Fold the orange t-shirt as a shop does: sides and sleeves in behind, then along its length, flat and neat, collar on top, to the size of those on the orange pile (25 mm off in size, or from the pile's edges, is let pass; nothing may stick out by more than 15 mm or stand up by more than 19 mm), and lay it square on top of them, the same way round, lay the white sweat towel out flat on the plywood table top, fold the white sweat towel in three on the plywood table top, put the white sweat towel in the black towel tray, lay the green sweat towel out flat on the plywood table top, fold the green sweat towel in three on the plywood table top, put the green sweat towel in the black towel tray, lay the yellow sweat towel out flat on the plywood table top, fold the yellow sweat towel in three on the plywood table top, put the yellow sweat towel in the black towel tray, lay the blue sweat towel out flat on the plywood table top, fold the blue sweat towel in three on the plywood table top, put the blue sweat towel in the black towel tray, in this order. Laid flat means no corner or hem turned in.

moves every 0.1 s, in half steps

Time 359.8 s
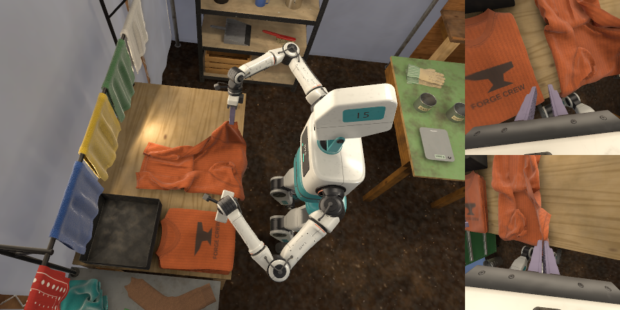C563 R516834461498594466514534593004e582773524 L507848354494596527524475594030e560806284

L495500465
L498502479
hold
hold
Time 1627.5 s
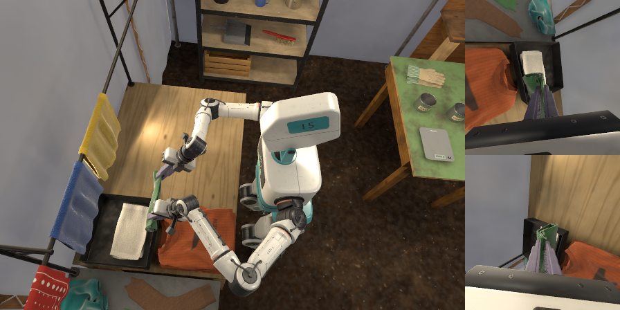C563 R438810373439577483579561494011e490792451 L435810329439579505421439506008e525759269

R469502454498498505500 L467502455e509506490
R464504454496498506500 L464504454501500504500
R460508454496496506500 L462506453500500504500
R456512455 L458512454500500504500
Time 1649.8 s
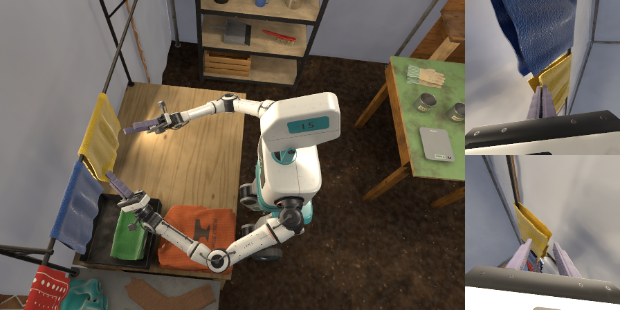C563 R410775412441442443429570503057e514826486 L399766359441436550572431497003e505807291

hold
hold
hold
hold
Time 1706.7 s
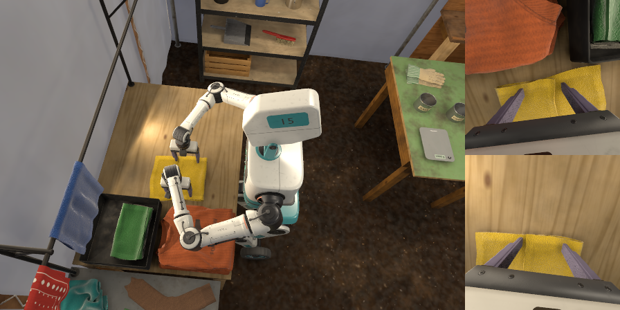C563 R460875427503600500600497493107e497811491 L454875379503600500400503507098e479806309

R500502500500500500504 L500502500500500500505
R502502499 L504506499
R504504499500500500503 L508510499501500497505
R506504500 L510510498
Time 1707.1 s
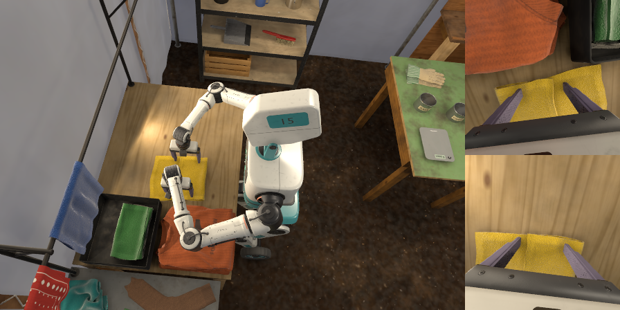C563 R460875426503600500600497493113e497811491 L455875379503600500400503507108e479806309

R504504500500500500503 L510510498499500496504
R504504500 L510510498
R504504500500500500503 L508510499499500498505
R506504500 L510510498
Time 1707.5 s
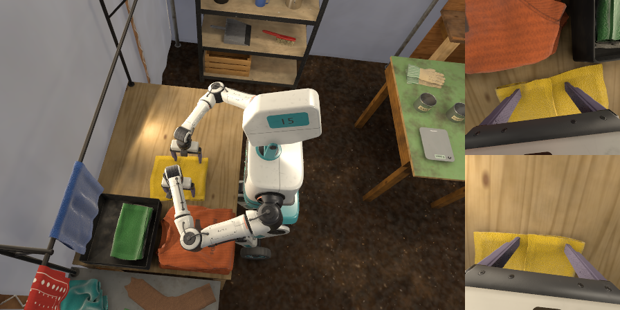C563 R461875426503600500600497493119e497811491 L456875379503600500400503507116e479807309

R504504500499500498504 L510510498500500496505
R504504500 L510508498
R504504500500500500503 L510508498499500496505
L510508498
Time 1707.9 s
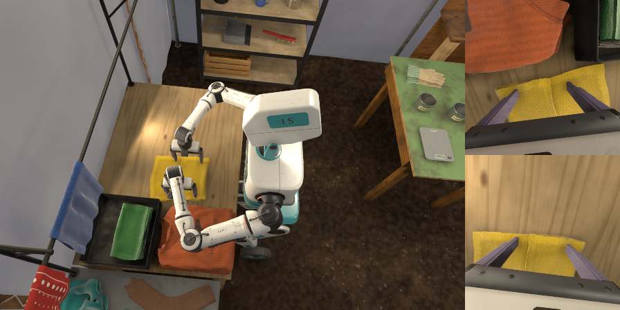C563 R462875426503600500600497493126e498811492 L457875379503600500400503507126e480807308

R504504500 L510508498
L510508498
R507504501 L510508498
hold
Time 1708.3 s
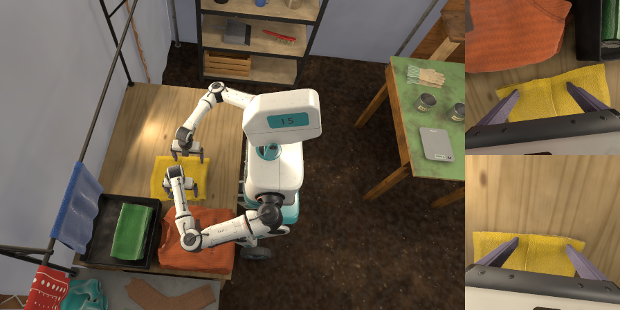C563 R463875426502600500600498493125e498811492 L458875379503600500400503507126e480807308

hold
hold
R500492500501500497497 L506498498500500496497
R498482501 L504486499
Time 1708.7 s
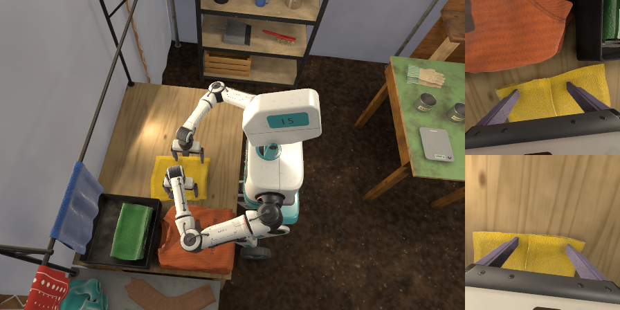C563 R463874426503600500600497493126e498811492 L459875379504600500400504507126e480807308

R494478500499500498500 L497482499
R491480499499500498500 L492480501499502498500
R485484500499500498497 L487482501501502497497
R477484501501500497497 L480484499
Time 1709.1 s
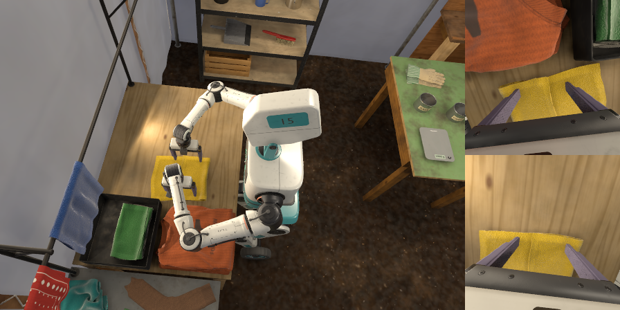C563 R461870426505600500600495493122e496809491 L457871379506600500400506508120e479805308

R468486500501500497497 L471488497504500499497
R461488499499500498497 L467488498504500499500
R455490501499500498497 L460490497504498499497
R452492500499500498497 L456492498504500499500
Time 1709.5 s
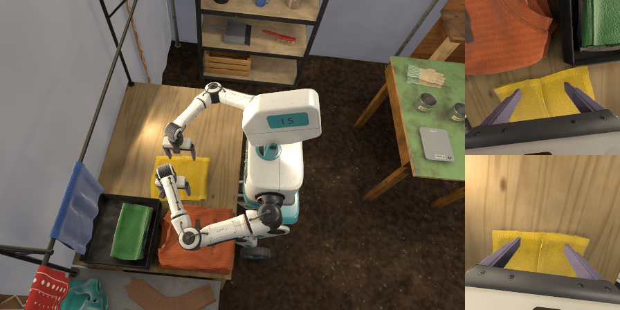C563 R453867427507600500599493493116e493807487 L450868378507600503401507507114e478803309

R451494501499500498497 L456496498503500497497
R451496501500500500497 L456498498
R450500499500500500497 L455500496502500499497
R452502498500500500497 L455500496504500500500
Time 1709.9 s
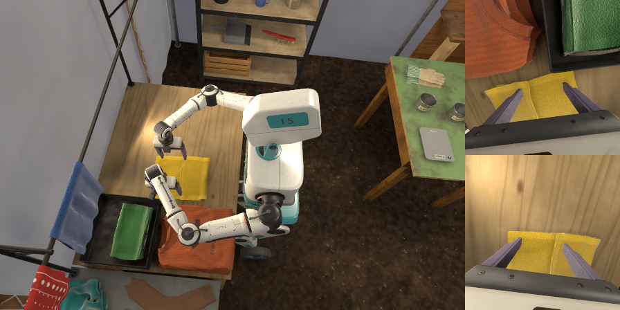C563 R442867426508600499599492493110e489805480 L440867378510599504401509508108e477802313

R451502501501500502497 L455502496505500502497
R451504501501500502497 L456504498
R452504500501500502497 L456504498503498501497
R454504499501500502497 L458504498
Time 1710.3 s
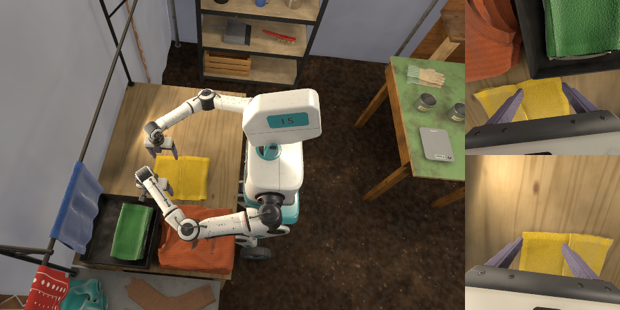C563 R432867426509600500599491493104e485803473 L431868377510599507401509508102e476802318

R459506499501500502497 L462506498503500501497
R463508500501500502497 L467508498503500501500
R468510500501500502497 L469510498503500501497
R474514500501500502497 L474514500
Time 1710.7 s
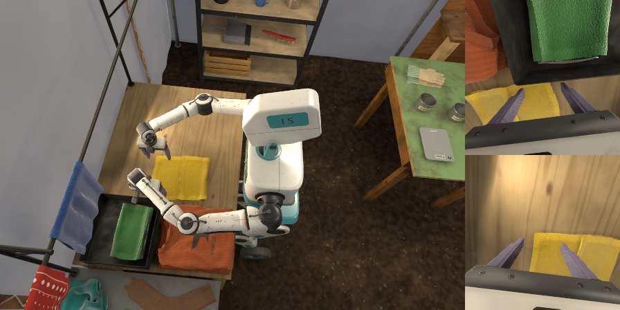C563 R423869426508600500599492493098e483801465 L423870377510599509401509508096e476801324

R479520502499500503497 L478522500501500502497
R484526502499500503497 L485528500
R490528502501500502497 L491528499499500503497
R496524500501500502497 L496524500
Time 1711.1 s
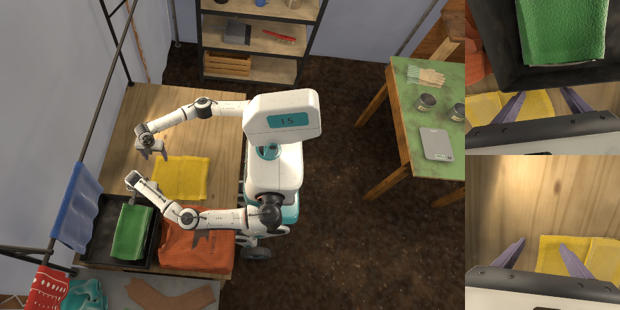C563 R420874426507600500599493493092e482803460 L420875377509599510401508508090e476803328

R500514500500500500497 L497514499500500500497
R498506501500500500497 L499512498
R497502499500500500497 L502512499499500498497
R497502499500500500497
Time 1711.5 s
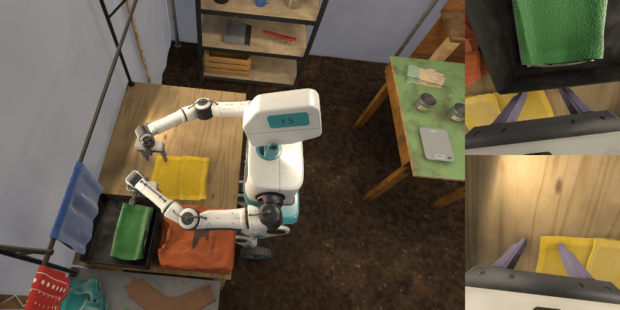C563 R420876426507600500600493493085e482803460 L419875377507599510401506508083e476803328

R500502500500500500497 L504510499501500497497
R500502500500500500497
R500502500500500500497 L506510498500500496497
R500502500500500500497
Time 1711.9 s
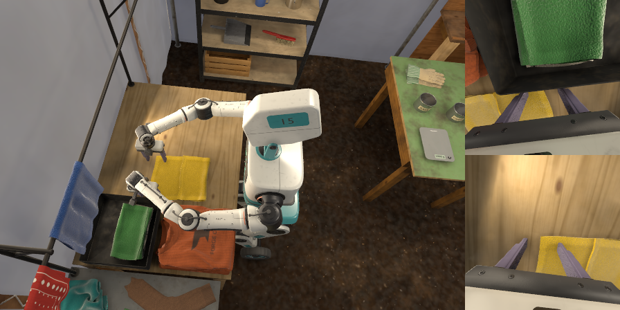C563 R420876426506600500600494493080e482803460 L419875377506599510400506508078e476803327

R500502500499500498497 L508510499500500496497
R500500500499500498497
R500502500500500500497 L508510499500500494497
R498502501500500500497
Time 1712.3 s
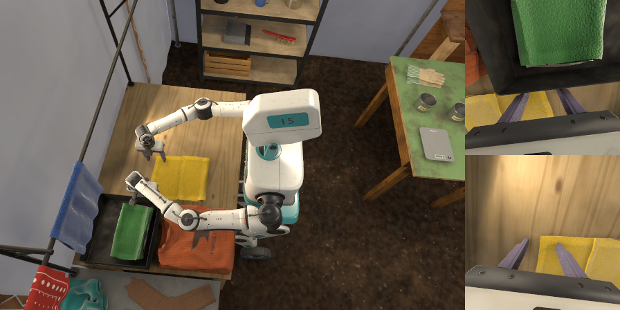C563 R420876426507600499600493493074e482803460 L419875377507599510400506508073e476803327

R498500501500500500497 L508510499499500496497
R498500501500500500497
L508510499500498496497
R500502500500500500497
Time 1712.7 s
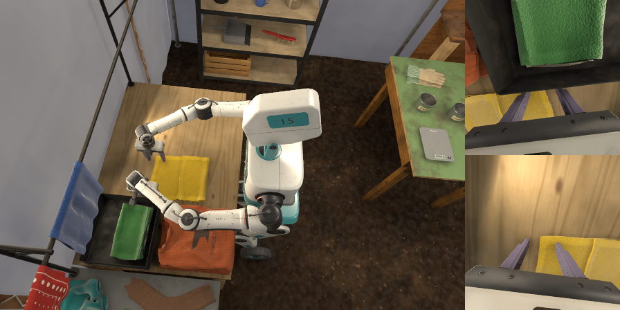C563 R420876426507600499600493493068e482803460 L419876377506599510400505508067e476803327

L508510499500500494497
R500500500502500499497
L508510499500500496497
R500500500500500500497
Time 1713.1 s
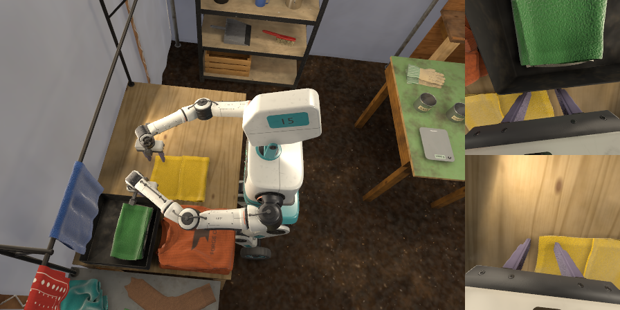C563 R420876426507600500600493493062e482803460 L419876377507599510400506508062e476803328

L508510499500500496497
R498502501500500500497
L508510499499500496497
R499500498500500500497
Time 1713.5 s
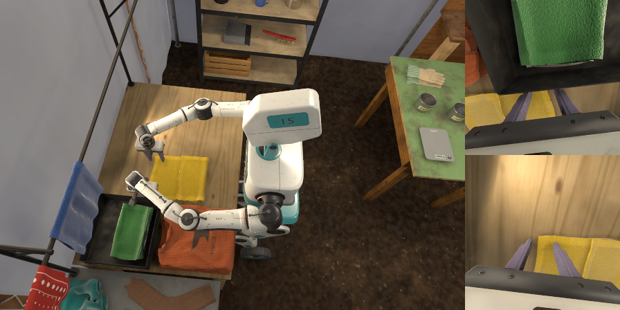C563 R420876427507600500600493493056e482803460 L419876377507599510400506508057e476803327

L506508500500500496497
R500500500500500500497
L506508498500500496497
R498502501500500500497
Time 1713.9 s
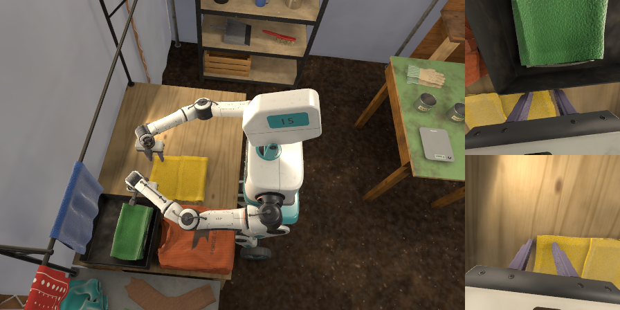C563 R420876426507600500600493493050e482803460 L419876377507599510401506508052e476803328

L506510498499500496497
R499502498500500500497
R500500500 L506508500499500498497
R500500500500500500497
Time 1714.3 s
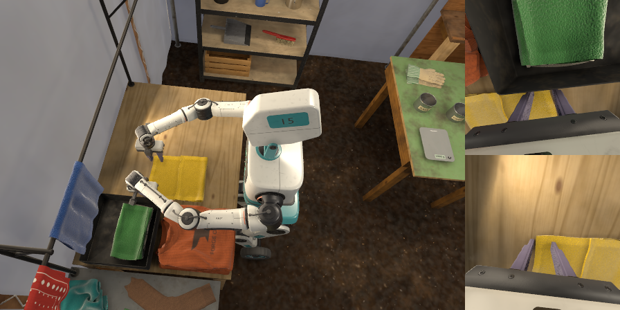C563 R420876426507600500600493493044e482803460 L419876377507599509401506508046e476803328

L506508500501500497497
R498502501500500500497
R498502501 L504508499500500496497
hold
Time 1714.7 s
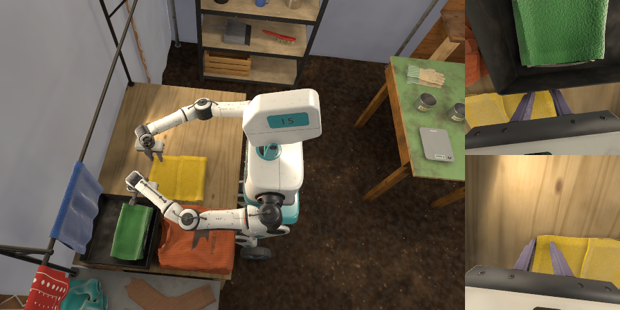C563 R420876426507600500599493493039e482803460 L419876377508599510401507508041e476803328

L504508499499500498497
hold
hold
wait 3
R500502500500500500497 L504508499501500497497
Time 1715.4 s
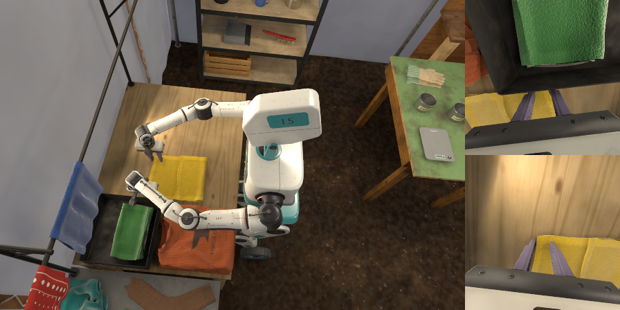C563 R420876426507600500600493493039e482803460 L419876377508599510401507508038e476803328

hold
hold
hold
R500500500500500500497 L504508499499498498497
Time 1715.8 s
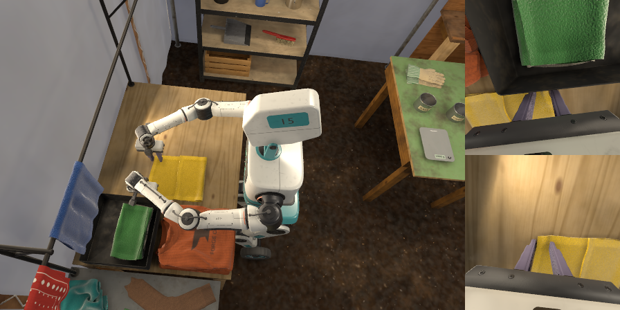C563 R420876426507600500600493493036e482803460 L419876377508599510401507508035e476803328

hold
R497502499
hold
R500502500500500500497 L504508499499500498497
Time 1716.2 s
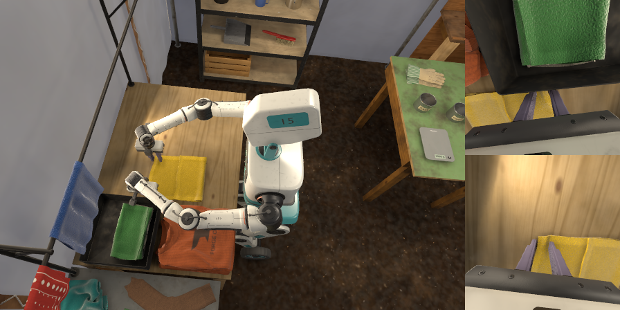C563 R420876426507600500599493493033e482803460 L419876377508599510401507507033e476803328

R502502499
R504504500500500500497 L506508500500500500497
L508510499e499500487
R504504500500500500497 L508508499499500498497
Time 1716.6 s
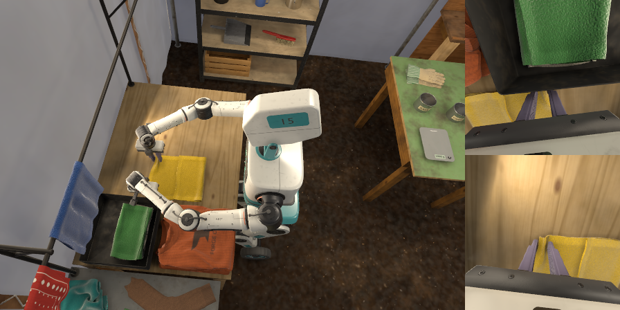C563 R421876426507600500600493493027e482804461 L420876377508599510401507507027e476803327

L508510499
R504504499500500500497 L506510500499500498497
R504504499 L508510499
R504506500499500498497 L506510500500500500497
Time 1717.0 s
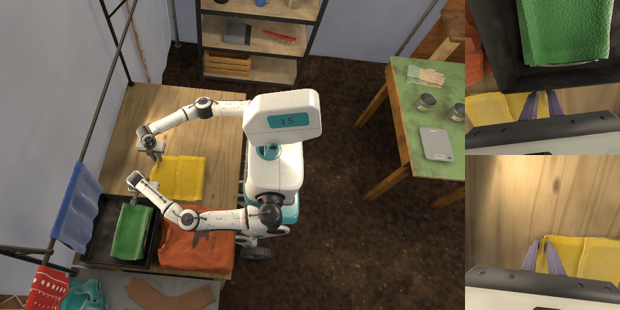C563 R421876426506600500600494493021e483804462 L421876377508599509401508508020e476803326

R504504500 L508510499
R504506500500500500497 L506510500502500499497
R504506500 L508510499
R504506500500500500497 L506512500499500498497
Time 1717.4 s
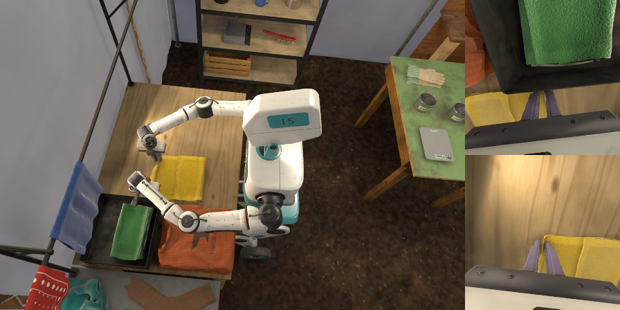C563 R422876426506600500600494493015e483804463 L422876377508599510401507508014e476803325

R506506500 L508512499
R504508500499500498497 L506512500500500500497
hold
R500508500500500500497 L502512499499500498497
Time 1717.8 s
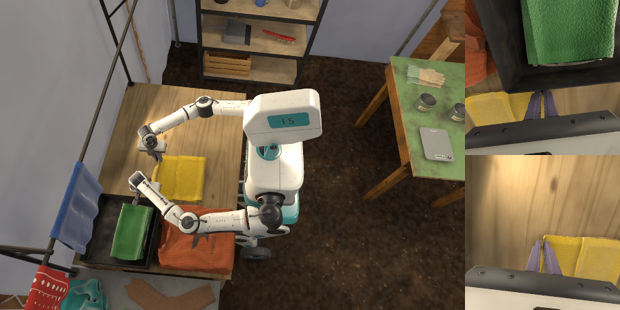C563 R423876426507600499600493493010e483804464 L423876377508599510401507508008e476803324

L502512499499500498500
hold
hold
R500498500 L502504499
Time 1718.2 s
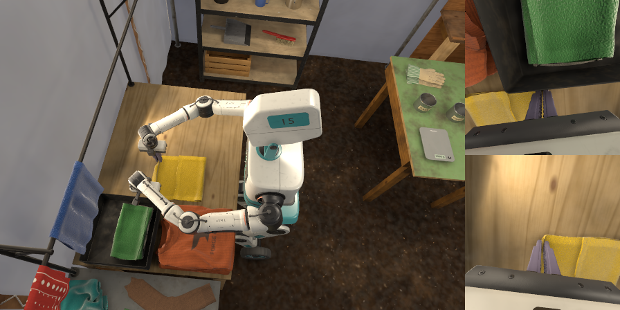C563 R423876426506600499600494493007e483805464 L423876377508599510401507508005e476803324

R502490499 L504496499501500502506
R504480500501500502500 L504486499501498504500
R506472500501500504500 L506476498501498504500
R507470501501500504500 L508470499
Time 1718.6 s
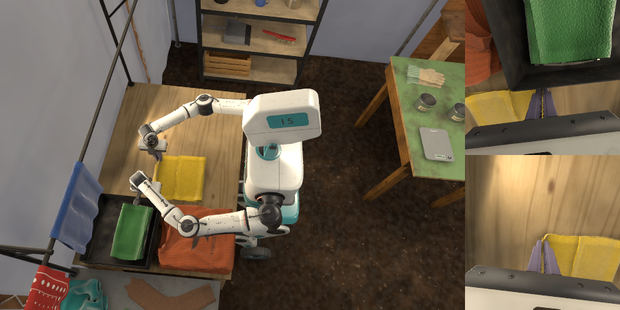C563 R424872426505600500600495493007e484803467 L423873376506599510400505507005e476803320

R509470501 L509470501499500503500
R511470500499500503500 L511470500499500503500
R514470498 L513468499499500503500
R517470500501500502500 L515470500
